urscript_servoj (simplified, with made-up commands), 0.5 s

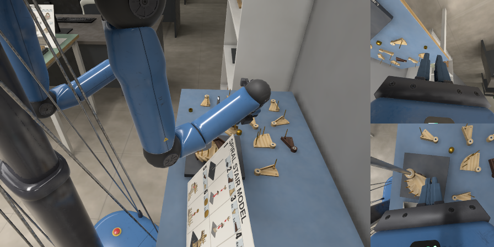R joints 23 -2 109 29 -96 115, 469 -263 955, 34 38 -86, 75 -66 0, 3. L joints -10 -13 116 1 -71 -1, 464 148 933, 52 -10 -85, 18 98 0, 16. Torso joints 786. Base. Camera -225 -547 1544, 62 46 -64, 59 -81 -2
right: servoj([0.3969, -0.0283, 1.9107, 0.5032, -1.6793, 2.0030])
right: rq_move(247)
left: servoj([-0.1683, -0.2266, 2.0256, 0.0104, -1.2463, -0.0108])
left: rq_move(212)
set_torso([0.786])
set_base([0.000, 0.000, 0.0000])

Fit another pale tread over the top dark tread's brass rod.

right: servoj([0.4002, -0.0439, 1.9033, 0.5041, -1.6466, 2.0012])
right: rq_move(255)
left: servoj([-0.1680, -0.2275, 2.0267, 0.0106, -1.2461, -0.0111])
